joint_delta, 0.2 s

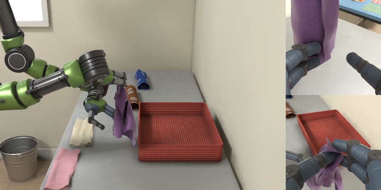R joints 0 10 103 64 -109 20, 570 -25 1172, 53 73 -44, 85 -45 28, 0, tips 0 -3 140, 12 7 144, -12 7 144. L joints 3 4 70 72 -98 -5, 520 26 983, 50 -80 -34, -85 -53 1, 37, tips 0 28 146, 12 -26 146, -12 -26 147. Torso joints 815. Base. Camera 647 -1189 1587, 0 93 -37, 100 0 0

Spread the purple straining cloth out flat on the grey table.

Rt500516490i500485493m500484492 L499472530515546517503t500502500i500499500m500499500 B500500500
